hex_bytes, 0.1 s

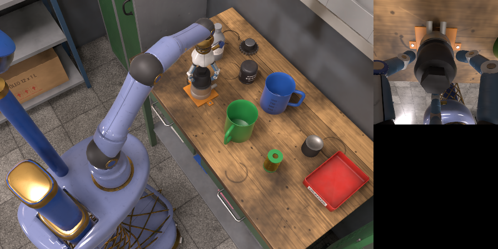R 59 1163 903, 1 100 0, 11 0 -99, 77, tips 0 -46 147, 40 23 147, -41 23 146. Base. Camera 2178, 0 87 49, 100 0 0

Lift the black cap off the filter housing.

8008008007FF7F08AC8B08008408007C07DA8008337DA800800800800
